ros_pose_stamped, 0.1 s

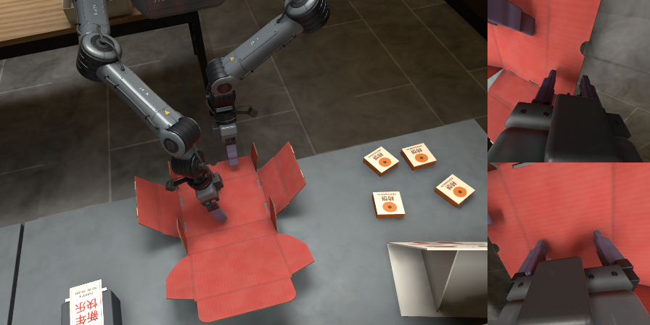R 606 -35 868, 0 24 -97, 100 0 0, 93. L 458 38 870, 44 -4 -90, -90 0 -44, 48. Base. Camera 1281 -35 1861, -62 8 -78, 22 97 -8
right_pose: {position: {x: 0.6063, y: -0.0347, z: 0.8677}, orientation: {x: -0.702, y: -0.702, z: -0.087, w: 0.087}}
right_gripper: {position: 0.0933}
left_pose: {position: {x: 0.4579, y: 0.0383, z: 0.8705}, orientation: {x: -0.685, y: 0.692, z: -0.172, w: 0.146}}
left_gripper: {position: 0.0484}
base: {forward: 0.0000, left: 0.0000, turn_left: 0.000}

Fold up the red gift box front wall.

right_pose: {position: {x: 0.6040, y: -0.0348, z: 0.8579}, orientation: {x: -0.702, y: -0.701, z: -0.088, w: 0.087}}
right_gripper: {position: 0.0938}
left_pose: {position: {x: 0.4629, y: 0.0383, z: 0.8595}, orientation: {x: -0.688, y: 0.689, z: -0.171, w: 0.147}}
